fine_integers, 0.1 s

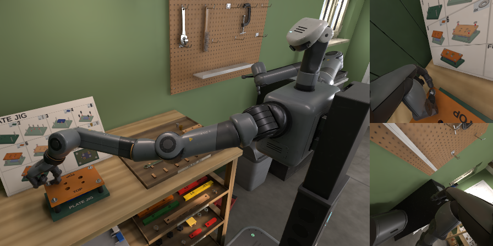R 474 -470 179, -5 -36 -93, 49 -82 29, 96, tips 17 -13 122, 29 106 123, 6 107 125, -18 107 121. L 568 773 71, 0 0 -100, -54 -84 0, 9, tips 17 -28 107, 25 -62 109, 6 -45 66, -13 -42 58. Base. Camera -226 828 687, 64 -59 -49, -67 -74 1
47403,-47006,17912,27012,6984,-2022,9600,1686,-1275,12192,2906,10601,12348,560,10704,12460,-1798,10684,12107,56797,77342,7091,30160,-8766,72,867,1689,-2800,10735,2528,-6159,10893,560,-4475,6554,-1344,-4185,5798,0,0,0

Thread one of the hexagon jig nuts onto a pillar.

47409,-46997,17910,27012,6985,-2021,9600,1682,-1267,12195,2905,10593,12351,560,10697,12462,-1797,10676,12109,56801,77353,7078,30161,-8765,73,1377,1692,-2591,10738,2612,-6687,10886,560,-4461,7189,-1342,-4071,6381,1,7,0
